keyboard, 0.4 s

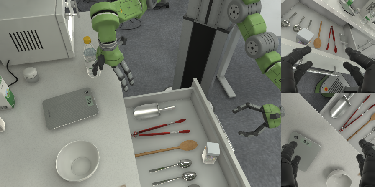R -106 616 600, 0 100 0, 83 0 -55, 126, tips 18 -74 147, 18 74 147, -18 74 147, -18 -74 147. L 398 777 505, -88 47 8, -19 -48 86, 71, tips 18 44 147, 18 -44 146, -18 -44 147, -18 43 146. Camera 1721, 0 76 64, 100 0 0

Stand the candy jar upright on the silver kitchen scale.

L> a41 s39 k13 e10 l2
